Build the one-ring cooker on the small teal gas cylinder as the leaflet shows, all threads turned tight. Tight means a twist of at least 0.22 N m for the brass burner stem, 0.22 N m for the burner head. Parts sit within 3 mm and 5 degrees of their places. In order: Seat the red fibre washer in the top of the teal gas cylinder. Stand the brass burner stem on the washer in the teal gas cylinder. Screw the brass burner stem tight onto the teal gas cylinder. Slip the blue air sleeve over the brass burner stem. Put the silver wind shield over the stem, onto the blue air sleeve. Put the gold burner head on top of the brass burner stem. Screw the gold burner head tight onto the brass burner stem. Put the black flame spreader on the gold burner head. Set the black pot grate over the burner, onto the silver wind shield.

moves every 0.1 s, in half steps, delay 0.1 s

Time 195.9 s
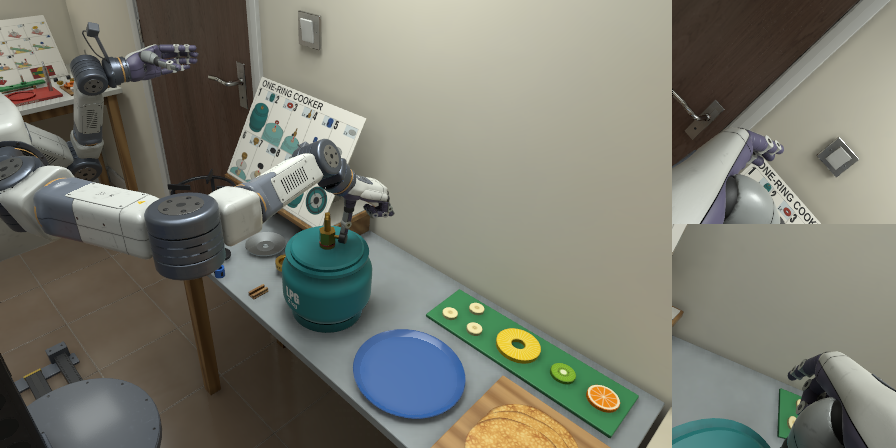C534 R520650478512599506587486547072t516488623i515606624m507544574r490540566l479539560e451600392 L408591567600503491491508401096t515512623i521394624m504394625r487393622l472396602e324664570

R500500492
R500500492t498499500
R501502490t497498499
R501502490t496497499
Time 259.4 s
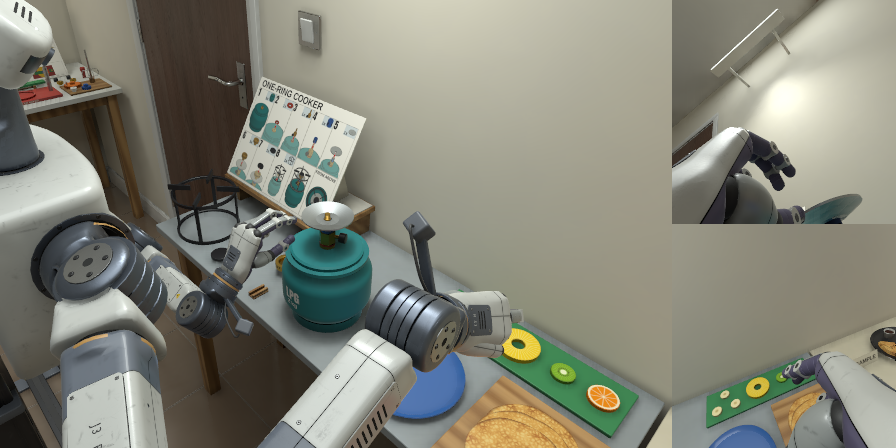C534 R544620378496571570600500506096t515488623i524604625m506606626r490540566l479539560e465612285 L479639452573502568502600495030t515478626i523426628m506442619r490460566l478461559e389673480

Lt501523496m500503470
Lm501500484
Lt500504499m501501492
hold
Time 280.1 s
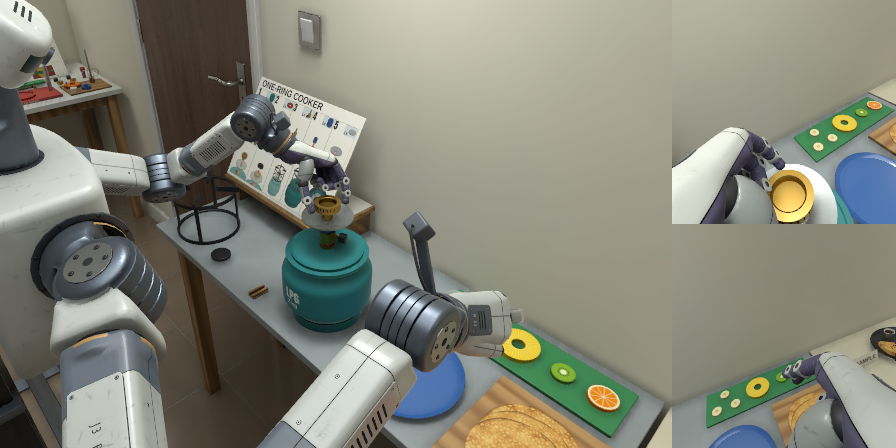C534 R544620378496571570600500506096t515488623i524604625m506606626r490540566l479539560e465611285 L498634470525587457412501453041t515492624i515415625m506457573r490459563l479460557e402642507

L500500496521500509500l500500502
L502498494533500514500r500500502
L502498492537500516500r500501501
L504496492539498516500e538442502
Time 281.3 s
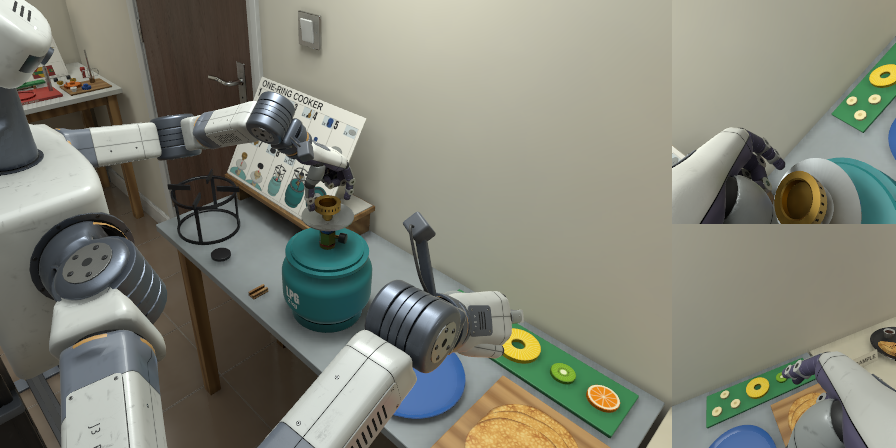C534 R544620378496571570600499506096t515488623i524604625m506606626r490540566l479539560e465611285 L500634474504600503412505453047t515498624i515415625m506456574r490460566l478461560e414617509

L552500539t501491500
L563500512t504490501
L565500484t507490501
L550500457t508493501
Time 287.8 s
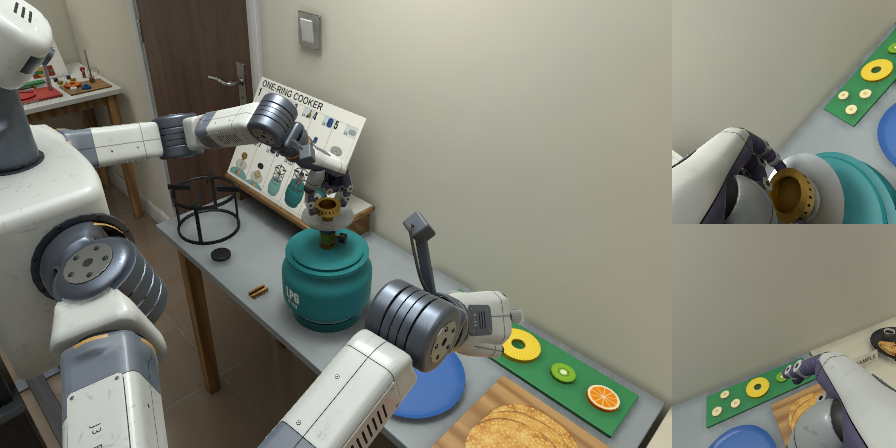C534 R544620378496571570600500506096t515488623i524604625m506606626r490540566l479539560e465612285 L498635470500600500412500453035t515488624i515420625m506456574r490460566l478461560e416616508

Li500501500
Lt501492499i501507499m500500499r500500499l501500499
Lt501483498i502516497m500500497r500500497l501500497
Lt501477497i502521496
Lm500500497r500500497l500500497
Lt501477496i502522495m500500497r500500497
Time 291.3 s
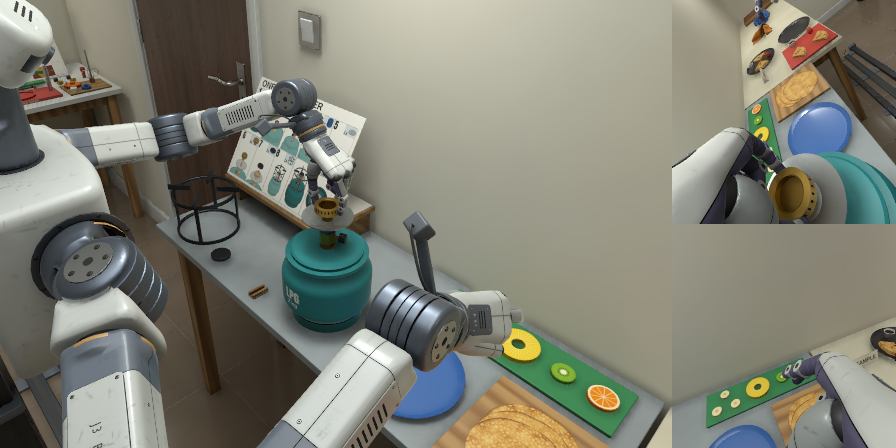C534 R544620378496571570600500506096t515488623i524604625m506606626r490540566l479539560e465611285 L499635470500600500426500567031t518486624i514424625m507455563r490457556l478459551e411618511

L500498498500518500500t492478495
L500500500500498500500
hold
hold
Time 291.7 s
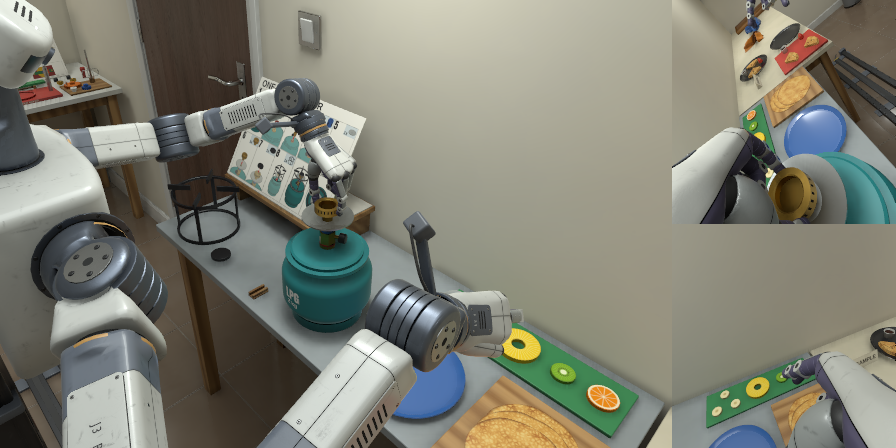C534 R544620378496571570600500506096t515488623i524604625m506606626r490540566l479539560e465611285 L499635470500600500428500569031t517486624i514424625m507455563r490457556l478459551e412618510

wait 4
Lt492478496i504523495
hold
Lt495487498i502513498
Lt500499500i500501500
Lt501502500i500498500
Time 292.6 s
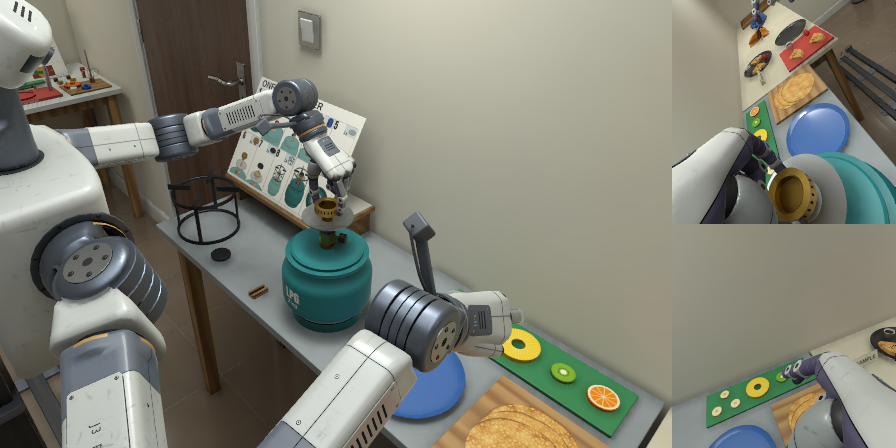C534 R544620378496571570600500506096t515488623i524604625m506606626r490540566l479539560e465611285 L499635470500600500427500568032t515487624i514424625m507455563r490457556l478459551e411618511

Lt500504500i500496500
Lt499506500i500492500m500501502r500501502l500501502
Li500493500m500501506r500502504l500501503
Lt500501500m500500507r500501503
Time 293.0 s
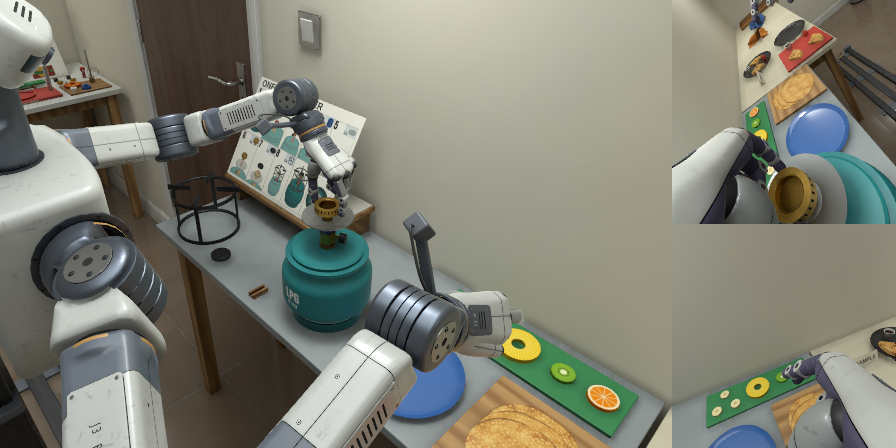C534 R544620378496571570600500506096t515488623i524604625m506606626r490540566l479539560e465611285 L499635470500600500427500569040t516492624i514417625m507456564r490458557l478459552e411618511

Lt500499500i501499500m500500506r500501506l501501505
Lm500500506
Lr500500504l500501504
Lr500500502l500500502
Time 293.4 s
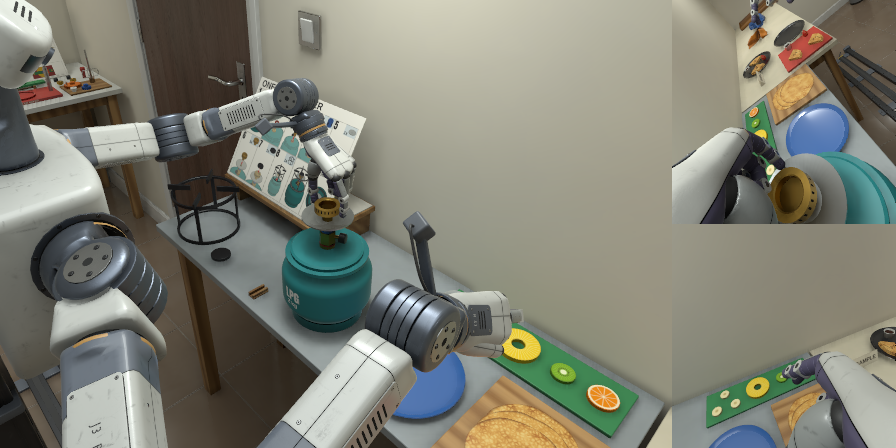C534 R544620378496571570600500506096t515488623i524604625m506606626r490540566l479539560e465611285 L499635470500600500427500569041t515492624i515415625m507456573r490459563l479461558e411618511

Lr500500502
L500500500500488500500
L502500500500462500500r500501501
L502500500500438500500
L500498500500426500500
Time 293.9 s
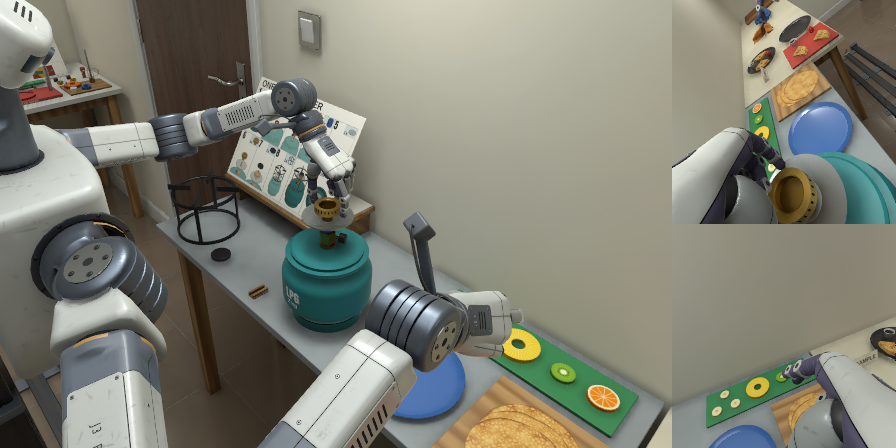C534 R544620378496571570600500506096t515488623i524604625m506606626r490540566l479539560e465611285 L499635470500600500422500562041t515492624i515415625m507456574r490459566l479461559e411618511

L500498500500424500500
L500498500500424500500
L500500500500424500500
L500500500500424500500
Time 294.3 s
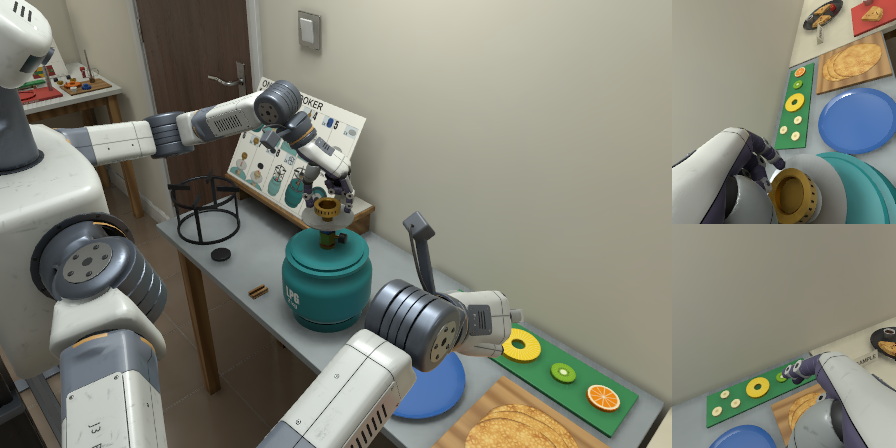C534 R544620378496571570600499506096t515488623i524604625m506606626r490540566l479539560e465611285 L499635470500600500402500518041t515492624i515415625m507456574r490460566l479461559e409617513

L500500500500424500500
L500500500500422500500
L500500500500436500500
L500500500500462500500
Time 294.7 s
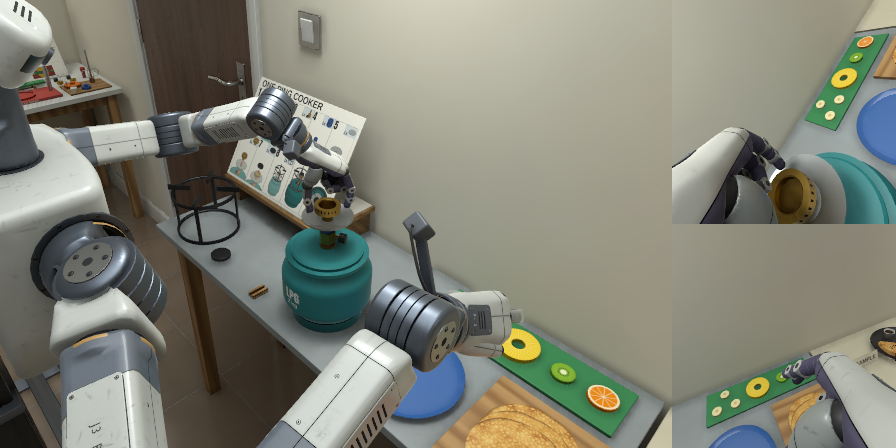C534 R544620378496571570600500506096t515488623i524604625m506606626r490540566l479539560e465611285 L499635470500600500405500470041t515492624i515415625m507456574r490460566l479461559e413616510

hold
hold
hold
hold
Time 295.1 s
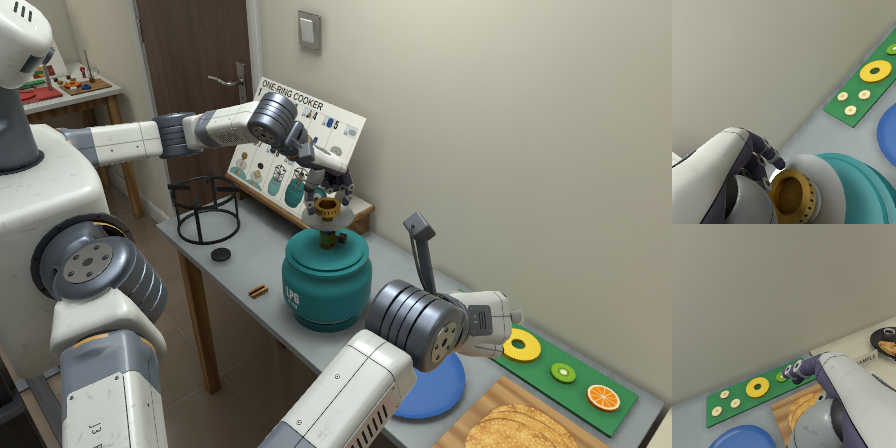C534 R544620378496571570600500506096t515488623i524604625m506606626r490540566l479539560e465611285 L498635470500600500411500454041t515492624i515415625m507456574r490460566l479461559e415615508

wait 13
Lt500497500i500504500
Lt500495500i500506500
hold
Lt500496500i500505500
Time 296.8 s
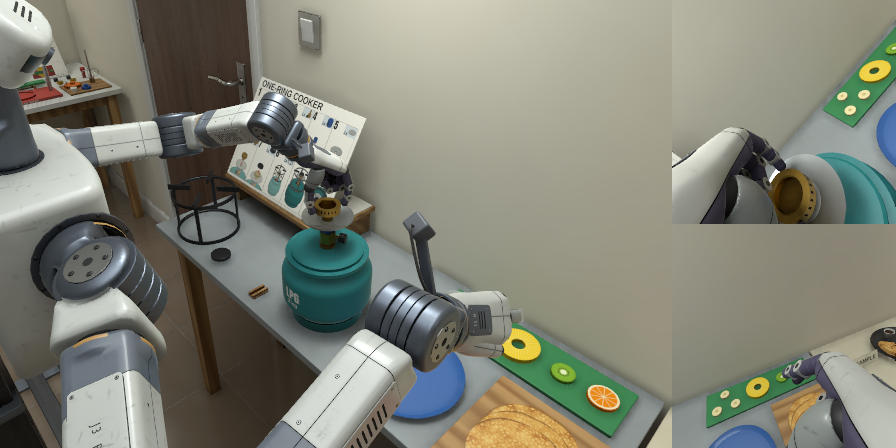C534 R544620378496571570600500506096t515488623i524604625m506606626r490540566l479539560e465611285 L499635470500600500411500454037t516490624i515418625m507456574r490460566l479461559e415615508

Lt500501500i500505500
Li500505500
L502500500t500498500i500502500
Lt500488499i501509499m500500498r500499498l500500499
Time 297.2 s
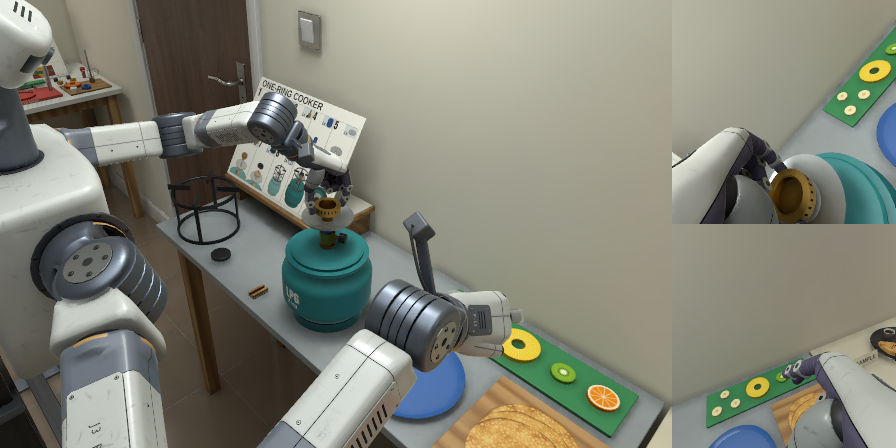C534 R544620378496571570600500506096t515488623i524604625m506606626r490540566l479539560e465611285 L499635470500600500411500454035t516490624i515423625m507456574r490460566l479461559e415615508

Lt501480498i502517497m500500497r500500497l501500497
Lt501477497i502520496m500500497r500500497
Lt501476496i502522495m500500497r500500497l501499498
Lm500500497r500500497l500500498
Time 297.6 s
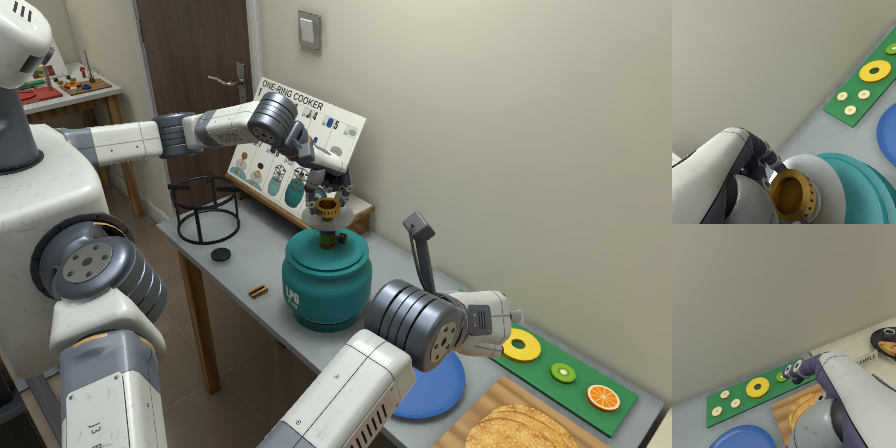C534 R544620378496571570600499506096t515488623i524604625m506606626r490540566l479539560e465611285 L499635470500600500411500454032t515487624i515425625m507456571r490460563l479461557e415615508

Li503522495m500500497r500500497l500500498
Lm500500497r500500497l500500498
hold
Lm500500497r500499498l500499498
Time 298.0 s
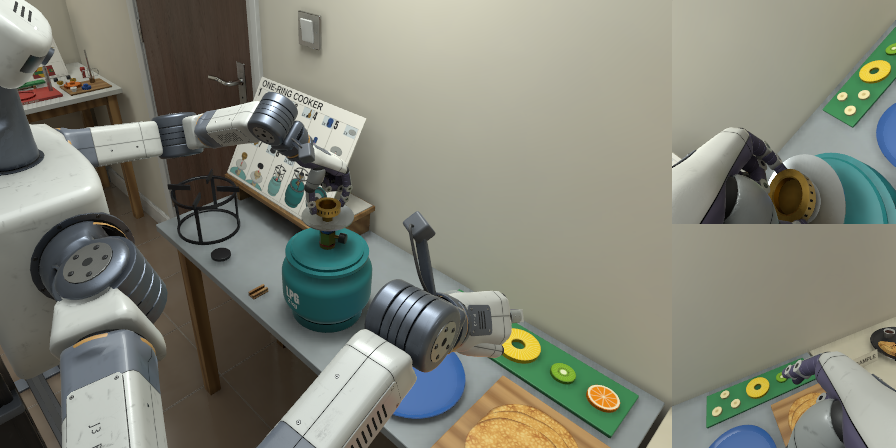C534 R544620378496571570600499506096t515488623i524604625m506606626r490540566l479539560e465611285 L499635470500600500411500454031t515487624i515425625m507456567r490460559l479460554e415615508

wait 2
Lm500499498r499499498l500499499
hold
L500500500500508500500
L500498498502522500500r500498499l500500499e487496513
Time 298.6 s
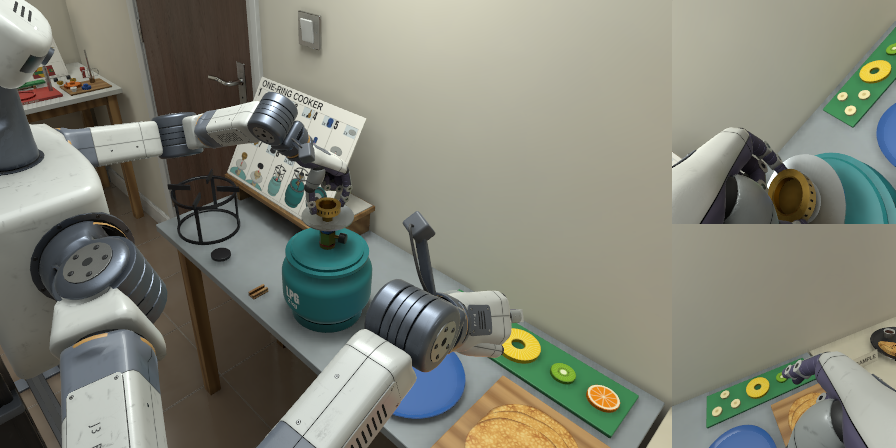C534 R544620378496571570600499506096t515488623i524604625m506606626r490540566l479539560e465611285 L499635470500600500411500454032t515487624i515425625m507455563r490459557l478458552e415615508

L500498498500536500500
L500498498500544500500
L500500498500546500500
L500500496500548500500t495477496
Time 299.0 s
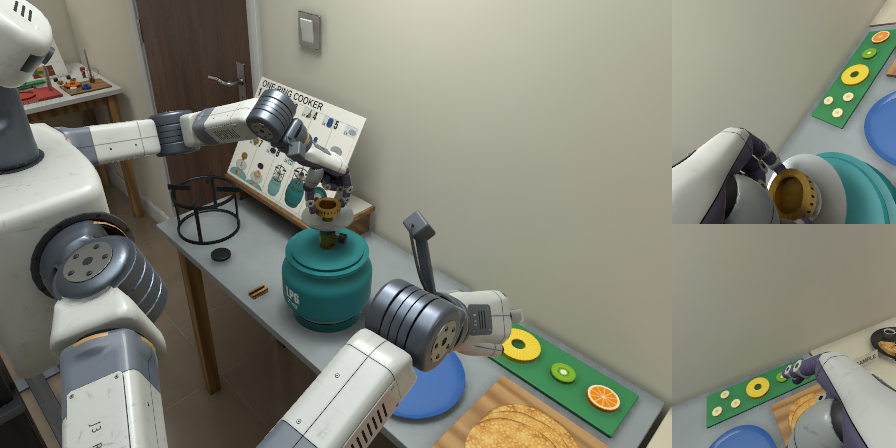C534 R544620378496571570600500506096t515488623i524604625m506606626r490540566l479539560e465611285 L498635470500600500404500471032t520487625i514425625m507455563r490457556l478458551e413615510

L500500496500540500500
L500500500500530500500t492478496i504523495
L500500504500520500500
L500500504500518500500t491478496
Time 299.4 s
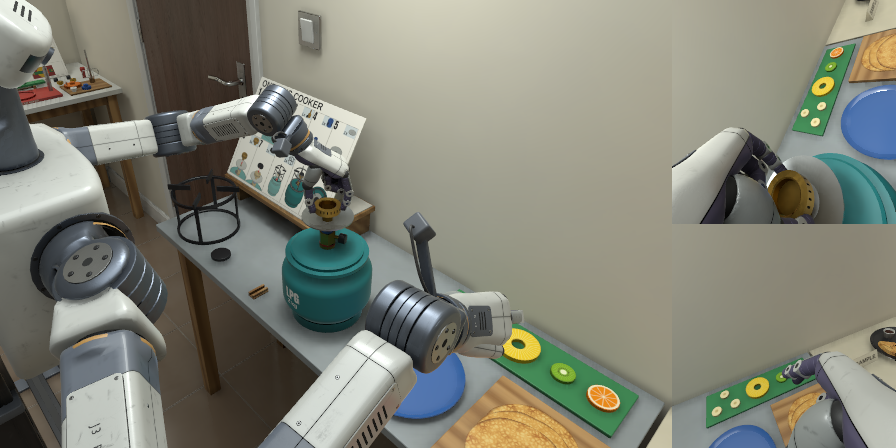C534 R544620377496571570600500506096t515488623i524604625m506606626r490540566l479539560e465611285 L499635469500600501400500496031t522486625i514425625m507455563r490457556l478458551e410616512

L500500504500516500500
L500500504500516500500t489478495
L500500502500496500500t488478495i504523494
hold
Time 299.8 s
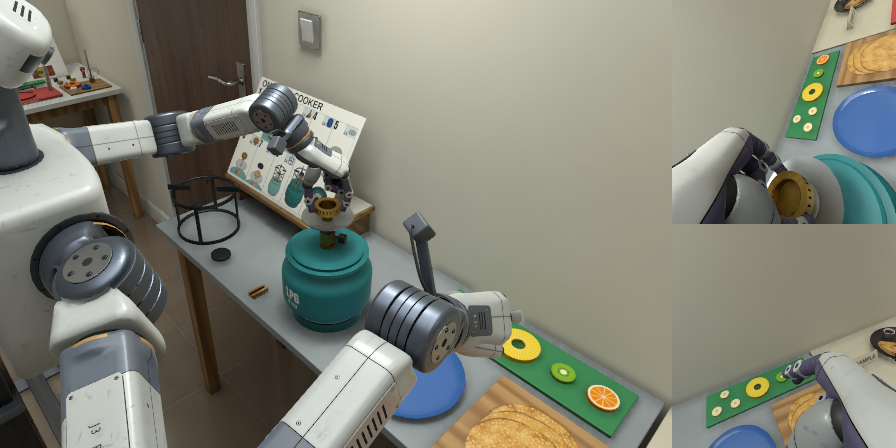C534 R544620378496571570600500506096t515488623i524604625m506606626r490540566l479539560e465611285 L499635469500600500400500506031t522486625i514425625m507455563r490457556l478458551e410617512

L500500506
hold
hold
hold
hold
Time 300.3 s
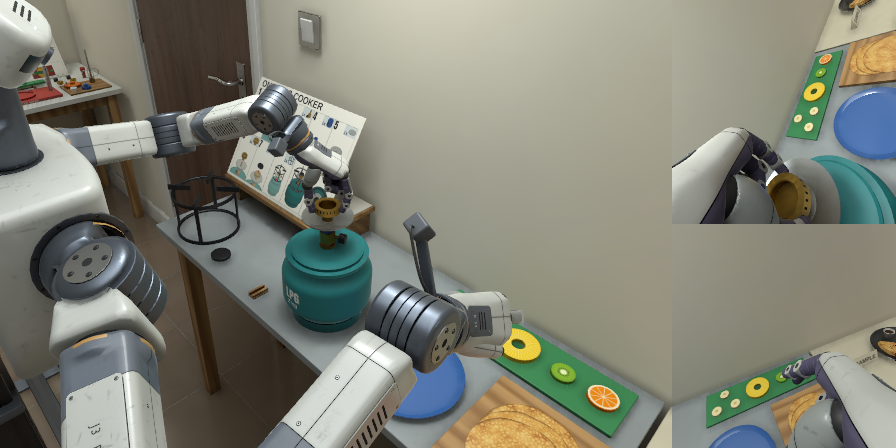C534 R544620377496571570600500506096t515488623i524604625m506606626r490540566l479539560e465611285 L499635468500600500400500502030t518486624i516427625m507455563r490457556l478458551e410617512

hold
L500500502500500500500t490478496i502521495
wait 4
Lt496485498i502513497
Lt499497500i500503500
Lt500502500i500498500
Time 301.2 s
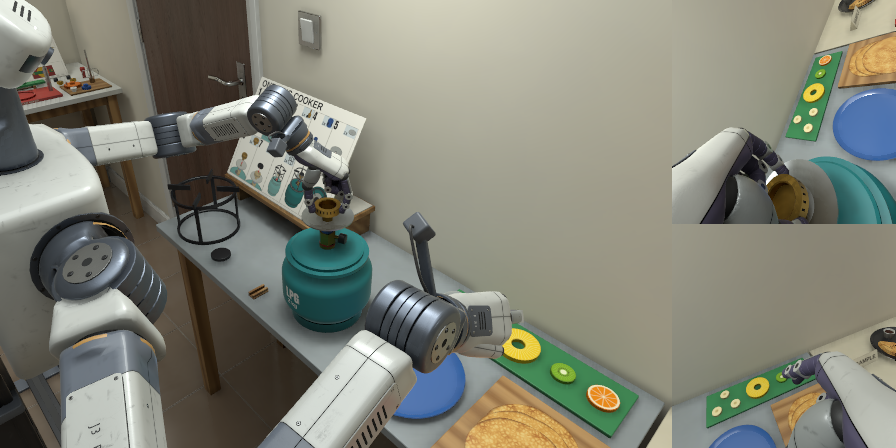C534 R544620378496571570600500506096t515488623i524604625m506606626r490540566l479539560e465611285 L499635467501600500400501502030t516486624i516427625m507455563r490457556l478458551e410617512

Lt499503500i499496500
Lt498506500i500492500m500500501r500501501l500500501
Lt498507500i499488500m500501505r500502504l500501504
Lt499504500i500492500m500502507l501503504
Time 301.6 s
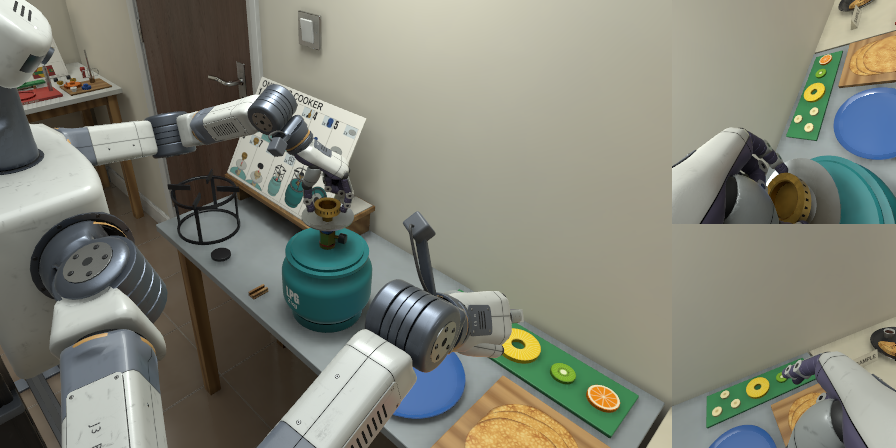C534 R544620378496571570600500506096t515488623i524604625m506606626r490540566l479539560e465611285 L499635468501600500400501502036t516490625i516422625m507455563r490457556l478458551e410617512

Lt499500500i499497500m500501507r500501506l501501504
Lt500498500m500500506l500500503
Lt500498500r500500504l500500503
hold
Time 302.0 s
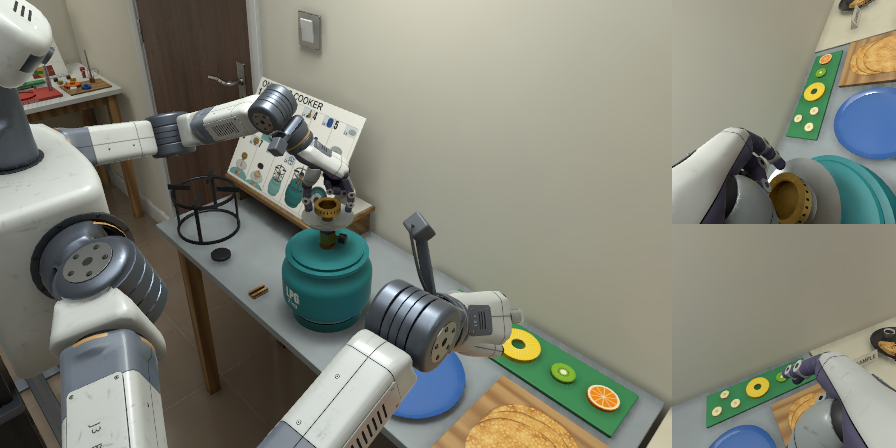C534 R544620378496571570600500506096t515488623i524604625m506606626r490540566l479539560e465611285 L499635468500600500400500502042t515493625i515415626m507457572r490459562l478460556e410617512

Lm500500501r500500502l501500502
hold
Lr500501501
L500500504500494500500r500501501l500501501
L499500512500476500500
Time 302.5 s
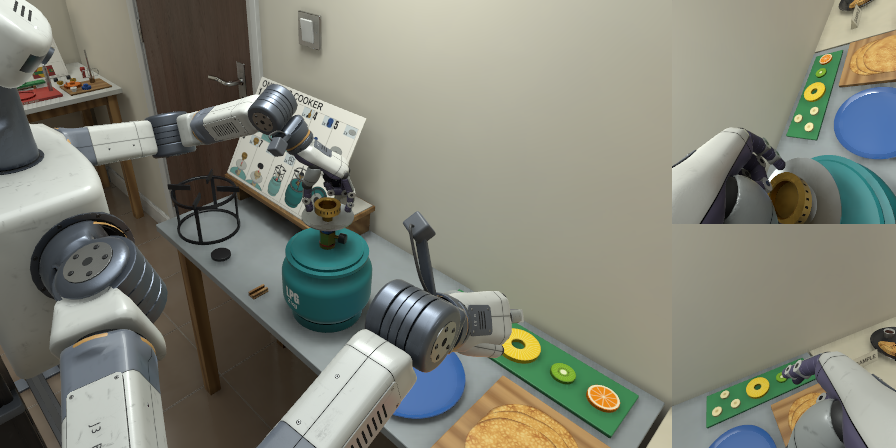C534 R544620378496571570600500506096t515488623i524604625m506606626r490540566l479539560e465611285 L499635468500600500400500502041t515492625i515415626m507457574r490460565l479460559e410617512

L499500518500460500500
L499500514500450500500
L500500506500448500500
L500500500500448502500
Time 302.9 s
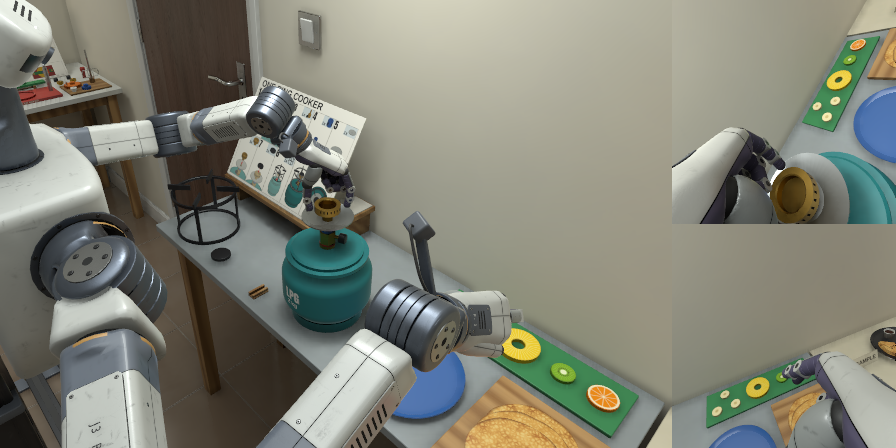C534 R544620378496571570600499506096t515488623i524604625m506606626r490540566l479539560e465611285 L498635471500600500403500477041t515492625i515415626m507457574r490460566l478461560e411616512

L500500500500454502500
L500500500502470500500
hold
hold
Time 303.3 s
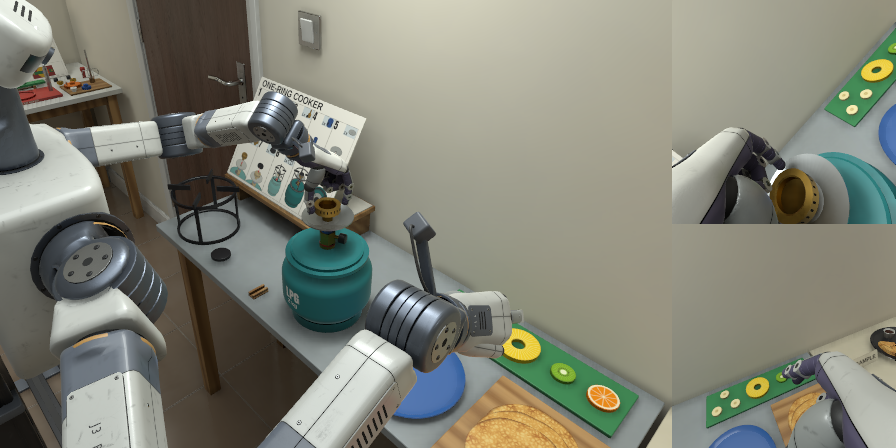C534 R544620378496571570600500506096t515488623i524604625m506606626r490540566l479539560e465611285 L499635471500600500412500453041t515492625i515415626m507457574r490460566l478461560e415615508

hold
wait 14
Li500502500
Lt500497500i500504500
Li500504500
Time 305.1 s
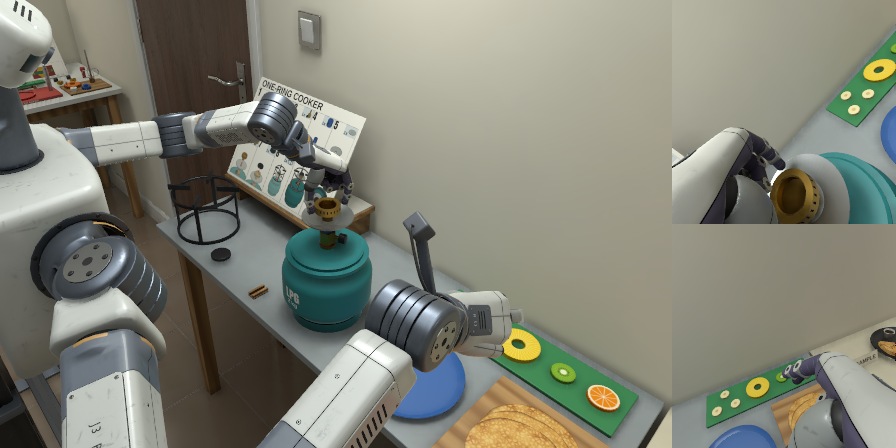C534 R544620378496571570600500506096t515488623i524604625m506606626r490540566l479539560e465611285 L498635471500600501412501453041t515492625i515416626m507457574r490460566l478461560e415615508

Lt500497500i500505500
Lt500501500i500505500
Lt500502500i500505500
Li500505500
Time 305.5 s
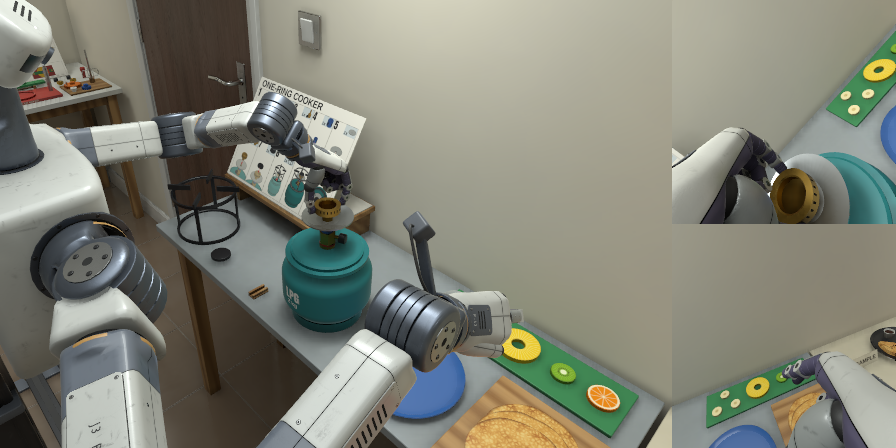C534 R544620378496571570600500506096t515488623i524604625m506606626r490540566l479539560e465611285 L498635471500600501412501453036t515491625i515422626m507457574r490460566l478461560e415615508

Li500505500
Li500501500
Lt500494500i501506499r500500499l501499499
Lt501486499i502514497m500500497r500500497l501499498
Lt501479498i502521495l501500497
Lt501479497i502521494m500500497r500500497l501500497
